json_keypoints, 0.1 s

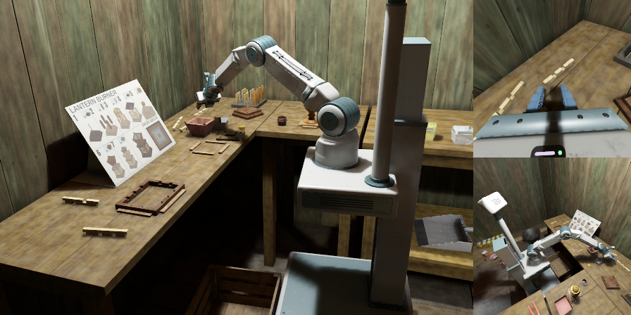R 705 -483 73, 51 -59 -63, -76 -65 0, 33. Base. Camera 39 1432 637, 24 -89 -38, -97 -24 -4
{"arm": {"points": [644.5, -411.6, 147.7, 725.7, -465.5, 72.8, 685.0, -500.0, 72.6]}, "base": [0.0, 0.0, 0.000]}

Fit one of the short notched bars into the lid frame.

{"arm": {"points": [648.0, -416.2, 144.8, 729.2, -470.1, 69.8, 688.5, -504.5, 69.5]}, "base": [0.1, 0.0, 0.000]}
